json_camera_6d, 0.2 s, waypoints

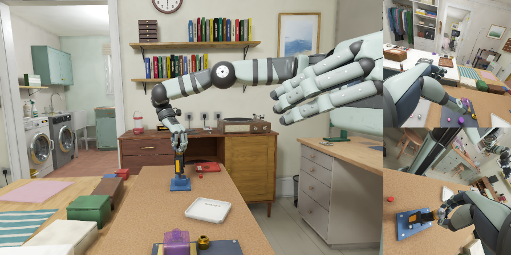R -46 77 850, 2 99 14, 62 10 -78, 16, tips 7 23 104, 21 54 106, 5 49 103, -8 36 47. L 132 -32 253, -41 37 83, 89 -4 46, 81, tips 13 10 103, 18 -89 104, 3 -89 105, -11 -90 102. Base. Camera 338, -2 -99 -14
{"right": {"position": [-0.046, 0.077, 0.850], "rotation": [0.783, -0.102, 0.614, 0.622, 0.097, -0.777], "gripper": 0.016, "thumb": [0.007, 0.023, 0.104], "index": [0.021, 0.054, 0.106], "middle": [0.005, 0.049, 0.103], "ring": [-0.008, 0.036, 0.047]}, "left": {"position": [0.132, -0.032, 0.253], "rotation": [-0.209, -0.927, 0.312, 0.886, -0.045, 0.461], "gripper": 0.081, "thumb": [0.013, 0.010, 0.103], "index": [0.018, -0.089, 0.104], "middle": [0.003, -0.089, 0.105], "ring": [-0.011, -0.090, 0.102]}, "base": [0.000, 0.000, 0.000]}

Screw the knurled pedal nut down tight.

{"right": {"position": [-0.045, 0.077, 0.852], "rotation": [0.783, -0.104, 0.614, 0.622, 0.100, -0.777], "gripper": 0.026, "thumb": [0.010, 0.017, 0.104], "index": [0.021, 0.061, 0.106], "middle": [0.005, 0.059, 0.104], "ring": [-0.008, 0.035, 0.049]}, "left": {"position": [0.132, -0.032, 0.253], "rotation": [-0.208, -0.927, 0.313, 0.886, -0.044, 0.461], "gripper": 0.081, "thumb": [0.013, 0.010, 0.103], "index": [0.018, -0.089, 0.104], "middle": [0.003, -0.089, 0.105], "ring": [-0.011, -0.090, 0.102]}, "base": [0.000, 0.000, 0.000]}
